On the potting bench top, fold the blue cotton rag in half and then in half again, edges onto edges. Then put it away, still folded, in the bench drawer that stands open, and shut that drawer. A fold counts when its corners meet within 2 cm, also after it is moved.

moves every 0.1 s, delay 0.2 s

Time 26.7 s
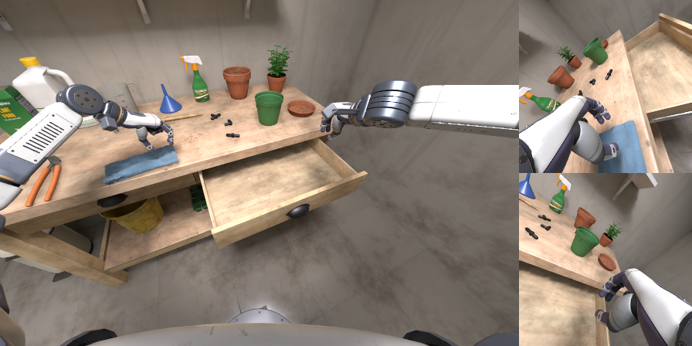C547 R557577367497597525491475596022t515528624i524565625m506565625r490540566l478540559e627526276 L407595371503600506426506433044t515483625i524424625m506423625r490460566l478461560e371567277

R536493489497502499500 L469504491497510503500
R525495492498502500500 L478502494498507502500
R511497497499501500500 L489501498
R503499499
hold
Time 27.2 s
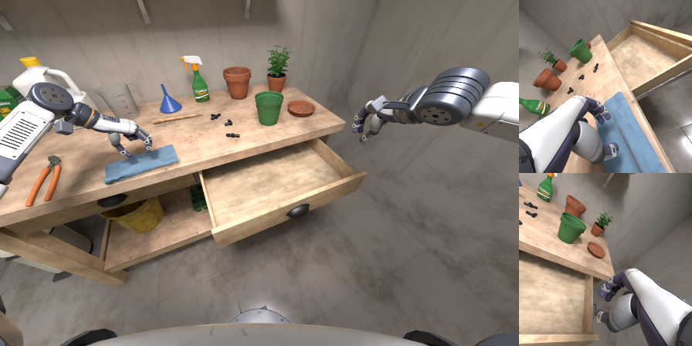C547 R576574361499598521496479598022t515528624i524565625m506565625r490540566l478540559e634533265 L391597366500600502415501447044t515483625i524424625m506423625r490460566l478461560e371566277

hold
L499507499500501501500
L498514498
L496519498499501501500
L496519498
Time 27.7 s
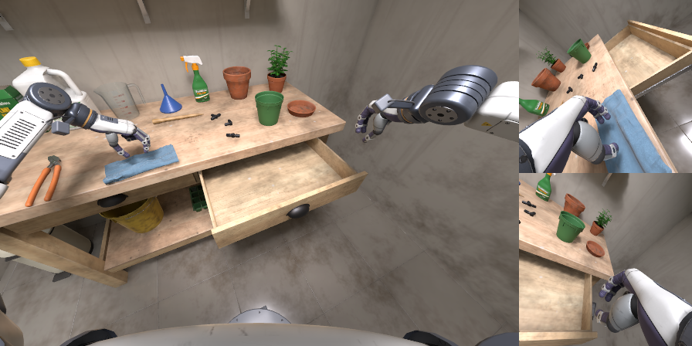C547 R576574361499598521495479598022t515528624i524565625m506565625r490540566l478540559e634533265 L390599366499600502415500447044t515483625i524424625m506423625r490460566l478461560e371567276

L498518499
L499514499
L500510499
L500507500
L500504500
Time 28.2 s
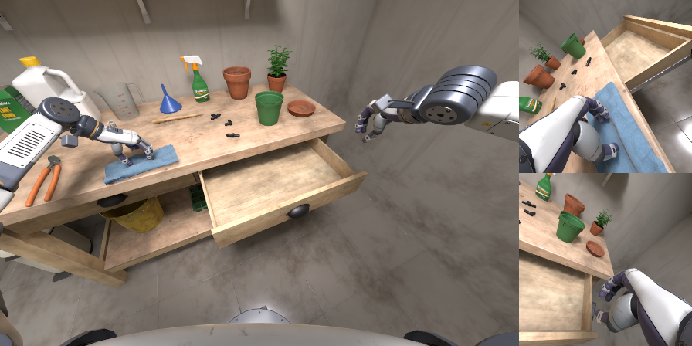C547 R576574361499598521495479598022t515528624i524565625m506565625r490540566l478540559e634533265 L389607365498600501415499448044t515483625i524424625m506423625r490460566l478461560e371570275

Li499500500
hold
hold
L501503501t500494499i500504500m500505500
L502503502
L503503502t500495500i500504500m500505500
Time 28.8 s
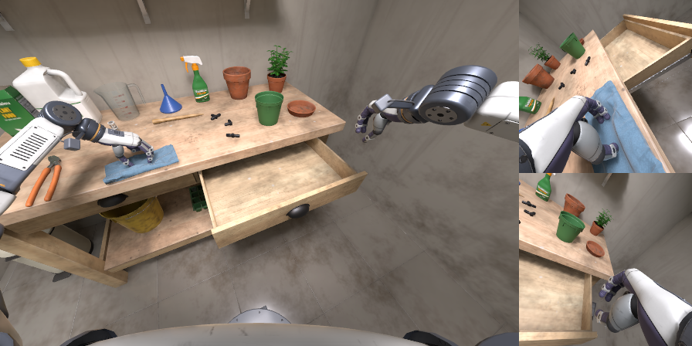C547 R576574361499598521495479598022t515528624i524565625m506565625r490540566l478540559e634533265 L389608365499600501415500448044t515483625i524424625m506424625r490460566l478461560e371570275

L502502502t500497500i500504500m500505500e500497501
L502502502t500497500i500504500m500504500
L502502502t500496500i500504500m500505500
L503503502t500496500i500504500m500505500
Lt500496500i500504500m500505500
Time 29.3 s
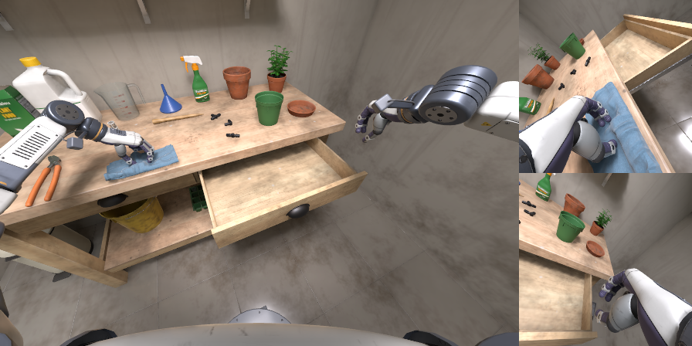C547 R576574361499598521495479598022t515528624i524565625m506565625r490540566l478540559e634532265 L390608366499600501415499448030t515476624i524431625m506432625r490460566l478461560e371569276

L502502501t500496500i500503500m500505500
L503502502t500496500i500503500m500505500
L503502502t500495500i500503500m500505500
L503502502t500495500i500503501m500505500
L503502502t500495500i500503501m500505500
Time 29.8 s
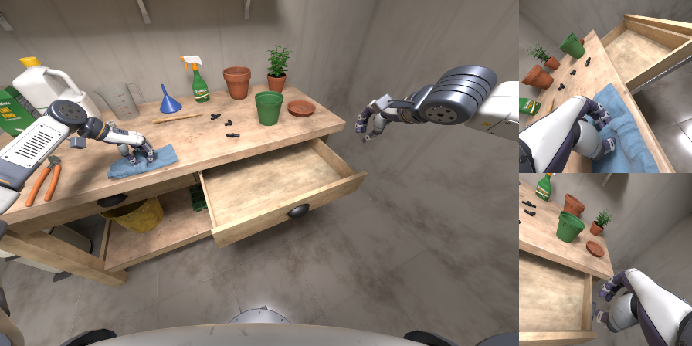C547 R576574361499598521495479598022t515528624i524565625m506565625r490540566l478540559e634532265 L392608367498600501415499448018t515471624i524437625m506440625r490460566l478461560e372569277

L503503502t500495500i500504500m500505500
L502503502t500495500i500504500m500505500
L502503502t500494500i500504500m500505500
Lt500494500i500504501m500505500
Lt500494500i500504501m500505500
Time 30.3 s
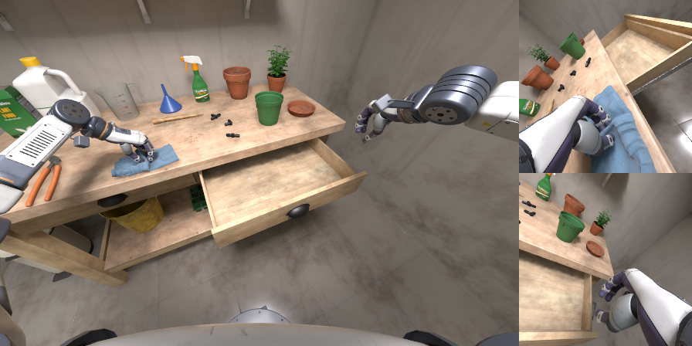C547 R576574361499598521495479598022t515528624i524565625m506565625r490540566l478540559e634532265 L393608368498600501415499448004t515465625i524444625m506447626r490460566l478461560e372570278

L500503500t500492499i500506499m500505499
Lt500494498i500503499m500503498
Lt501488496i499505498m500505497r500500499l501500499
Lt501484495i498506498m499507496r500500497l501500497
Lt501482494i498507497m499508496
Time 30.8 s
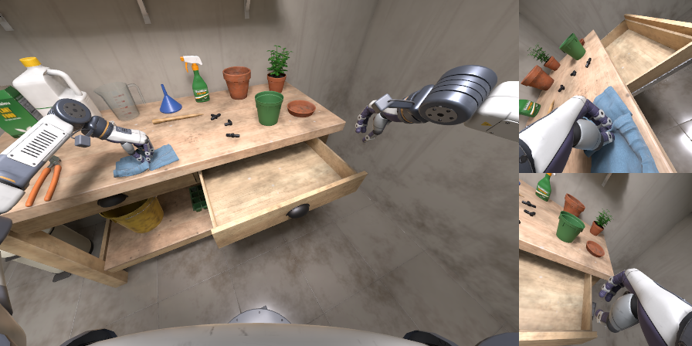C547 R576574361499598521495479598022t515528624i524565625m506565625r490540566l478540559e634533265 L393608368498600501415499448000t515463626i524449626m506449626r490460566l478461560e372570278

Lr500500497l501500497
Lr500500497l501499497
hold
L500501500r500500497l500500498
L500496500499500501500l500500498
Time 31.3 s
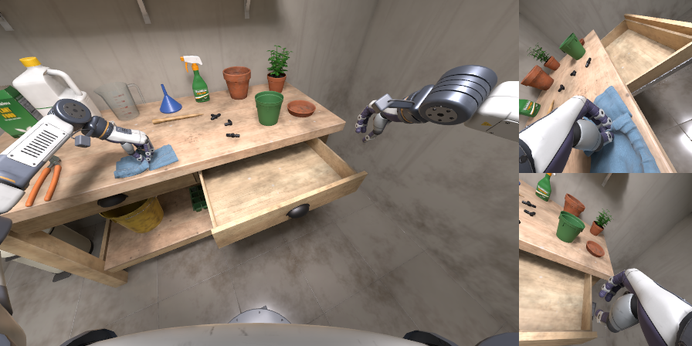C547 R576574361499598521495479598022t515528624i524565625m506565625r490540566l478540559e634533265 L393608368498600501415499448000t514463625i524449625m506449626r490460561l479460555e372570278

L499487500499500502500r500499497l500500498
L499473499498501503500l500499498
L496464497498501504500i498506498
L491461492497501506500r500499499l500499499
L484464487496502508500l500499499
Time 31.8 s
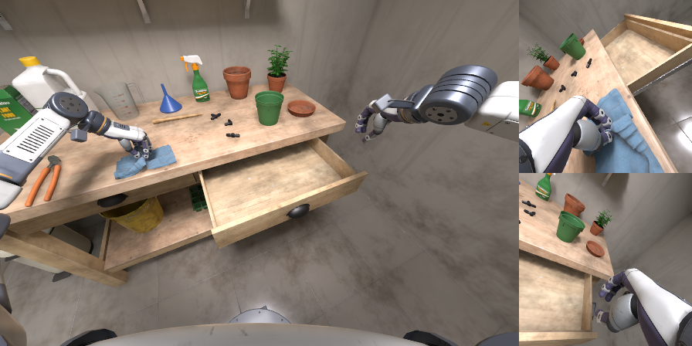C547 R576574361499598521495479598022t515528624i524565625m506565625r490540566l478540559e634532265 L393600368495600499414495449000t514462625i524450625m506449626r490459558l479460552e373566280

L478467481495504509500r500499499
L473470477494504510500r500499499
L472472476494504510500r499499499
L474475478494505511500r499498499
L483484483493504513500
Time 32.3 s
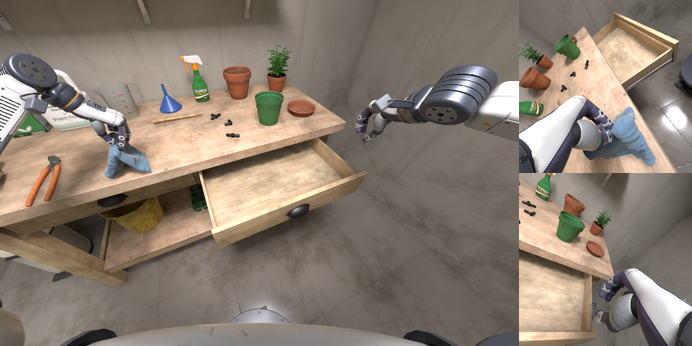C547 R576574361499598521495479598022t515528624i524565625m506565625r490540566l478540559e634532265 L382583358480598492414479454000t514462625i524449626m506449626r490458556l478459551e371557279

L496495490493503514500e501490503
L512511500493502514500
L523521508494501513500
L528527513494501512500
L527527513495500511500
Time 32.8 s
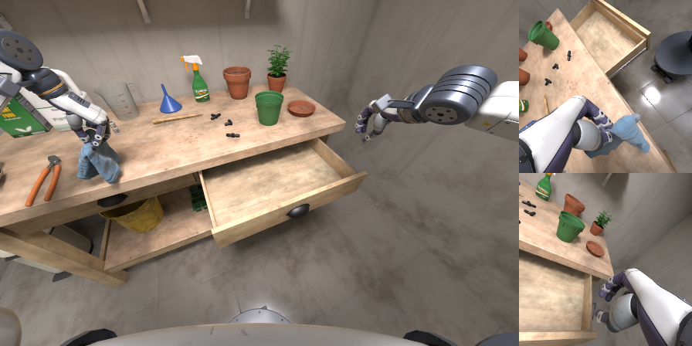C547 R576573361499598521495479598022t515528624i524565625m506565625r490540566l478540559e634532265 L379580353458589483419455463000t514462625i524449626m506449626r490457556l478459551e373555282

L527527512496500510500
L527526511496500510500
L527526511496500509500
L527526512496500508500
L527525512497500508500
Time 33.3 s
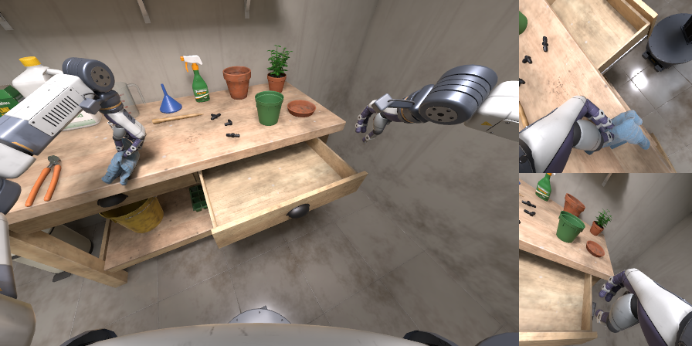C547 R576573361499598521495479598022t515528624i524565625m506565625r490540566l478540559e634532265 L392593359442577475430437468000t514462625i524449626m506449626r490457556l478459551e381559292

L525523511497500507500
L519518508498500506500
L512512505499500504500
R500500500 L505505502
hold
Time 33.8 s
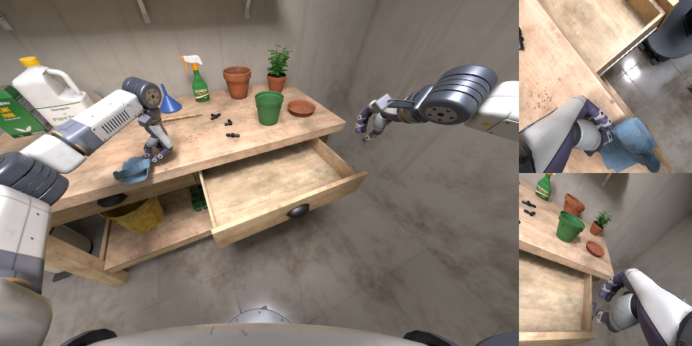C547 R576574361499598521495479598022t515528624i524565625m506565625r490540566l478540559e634532265 L403604364433568471438427472000t514462625i524449626m506449626r490457556l478459551e390563300

hold
hold
hold
Lt502486495i499504498m499506496r500501501l500500501
Lt501496498i500496500m500497499r501502503l501502502
Lt501508499i501485501m500487499r500501505l501502505
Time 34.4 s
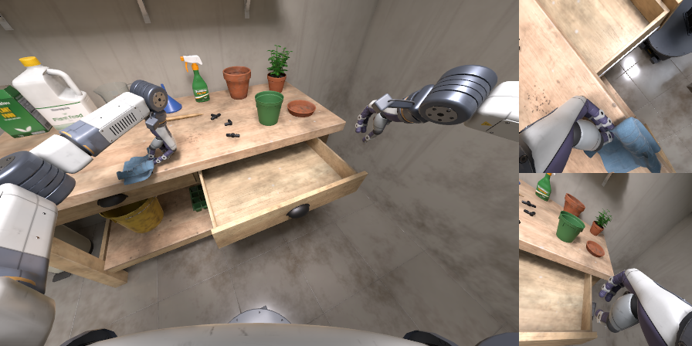C547 R576574361499598521495479598022t515528624i524565625m506565625r490540566l478540559e634532265 L404605364432568471439426471000t515462625i524449626m506449626r490457556l478459551e391563300

Lt500513500i500484501m500485500r500501506l501502507
Lt500513500i499488499m500487500r500501504
Li499495499m500494500r500500502
Lt500502500r500500502l500500502
Lm500496501r500500502
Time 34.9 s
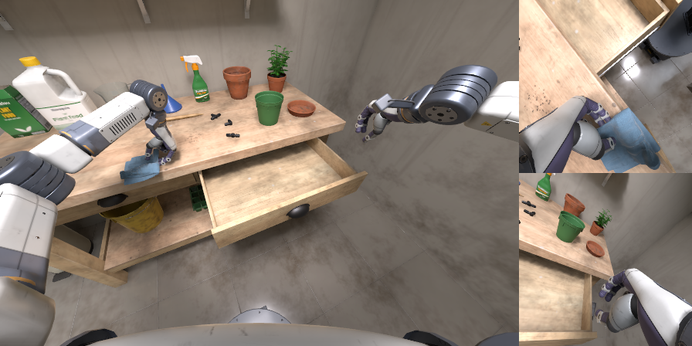C547 R576574361499598521495479598022t515528624i524565625m506565625r490540566l478540559e634532265 L404605364432568471439426471025t515474624i523432625m506435625r490459563l479461558e391563301

Lr500500502
Lm501495501r500501501
Lr500501501
hold
L504501502500500499500m500495501
L511500505500500498500m500494501
L517495508502499495500
L518487509504498491500
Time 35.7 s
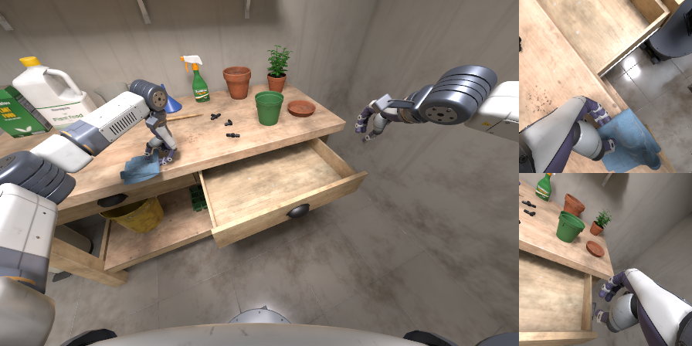C547 R576574361499598521495479598022t515528624i524565625m506565625r490540566l478540559e634533265 L406604365433569471438427471027t515474625i524432625m506433625r490460566l478461560e392563302

L512480506505496487500m500499501
L503477500506494485500m500503500
L496479495507493486500e480495484
L494485492509491488500m500503499
L495490491510490489500
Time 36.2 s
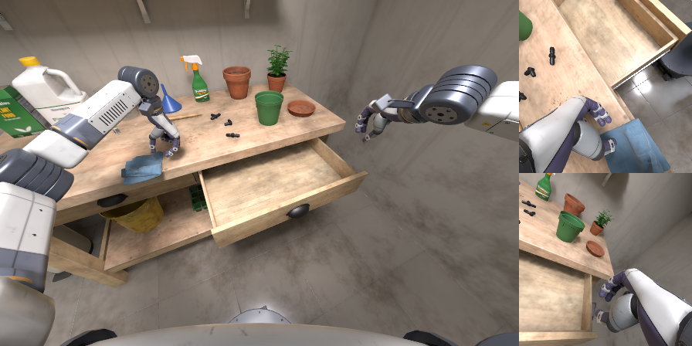C547 R576574361499598521495479598022t515528624i524565625m506565625r490540566l478540559e634532265 L411596367452584474427445459028t515474625i524432625m506431626r490460566l478461560e388561299

L496495490511488491500
L497497489511488492500
L497499487511488492500
L496500486511488492500
L496500486511487492500
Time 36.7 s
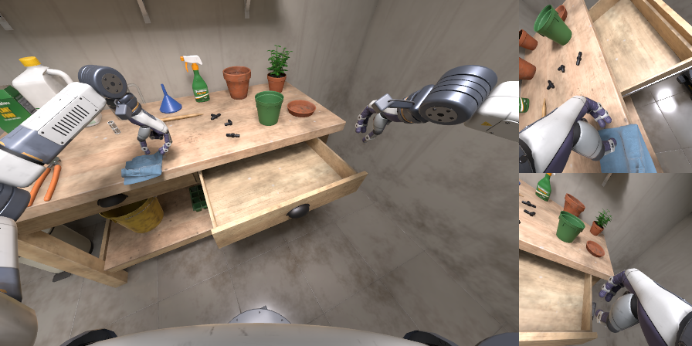C547 R576574361499598521495479598022t515528624i524565625m506565625r490540566l478540559e634533265 L410593362470594484430467436027t515474625i524432625m506432625r490460566l478461560e376563285

L497500486511488492500
L497500486511488492500
L497500486512488492500
L496501485512488492500
L496501486511488493500
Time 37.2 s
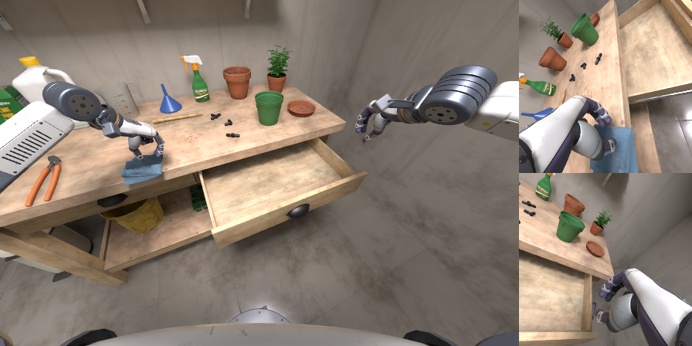C547 R576574361499598521495479598022t515528624i524565625m506565625r490540566l478540559e634533265 L409593355485599500444492418027t515474625i524432625m506432625r490460566l478461560e366564266

L497501486511488493500
L498500486511488492500
L497500486511488492500
L497501486512487492500
L497501485512487492500
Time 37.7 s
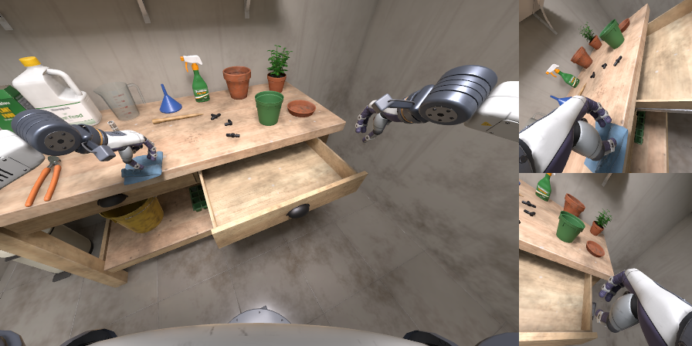C547 R576574361499598521495479598022t515528624i524565625m506565625r490540566l478540559e634533265 L408593349496598518464516408027t515474625i524432625m506432625r490460566l478461560e360557246

L498501485511488492500
L498501486511488492500
L498502488510490493500
L499501491507493495500
L499500495504495497500
